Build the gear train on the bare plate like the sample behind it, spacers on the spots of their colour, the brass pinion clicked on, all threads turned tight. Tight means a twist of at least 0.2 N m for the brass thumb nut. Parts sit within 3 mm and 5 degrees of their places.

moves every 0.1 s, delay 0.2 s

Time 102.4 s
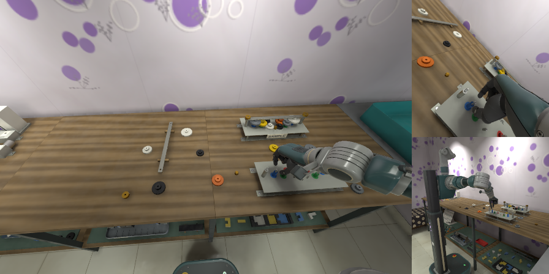C548 R570617327498600503468497595011t515528624i515566625m506544572r490540565l478540559e628547241

R455500511499500499500
R451513512498500499500
R449519512498500499500e487532557
R453523510e483530551
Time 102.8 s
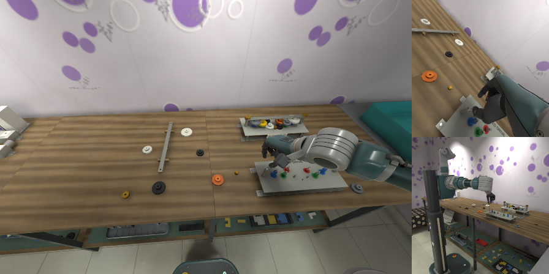C548 R556612330499600502468498595012t515528624i515566626m506544574r490540566l479540560e628552251

R459525509500500499500
R472532505
R486536502
R496535499
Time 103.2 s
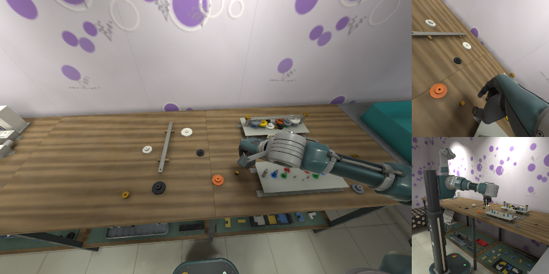C548 R538621334500600500467500595012t515527624i515567626m506544574r490540566l479540560e622565272

R499527499
R499516499
R499507499
hold
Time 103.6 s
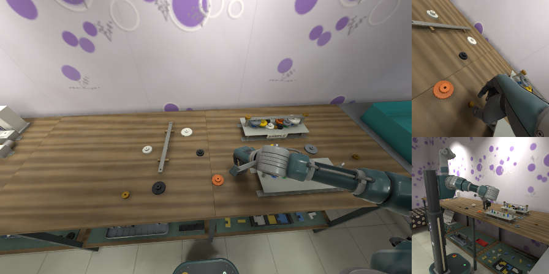C548 R536634334500600500467500595012t515527624i515567626m506544574r490540566l479540560e618572275

hold
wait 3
R499506499
R498512498
R498515498
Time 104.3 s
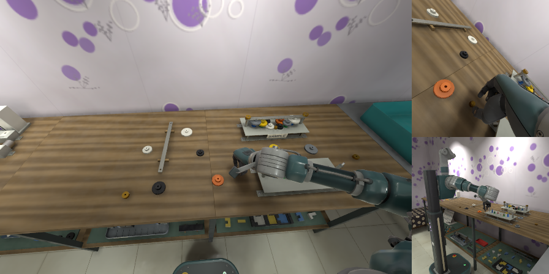C548 R536635334500600500467500595012t515527624i515567626m506544574r490540566l479540560e618573275

R499513499t500503500i500497500
R500509499t500505500i500495500
R499504499t500505500i500495500
Rt500504500i501494500
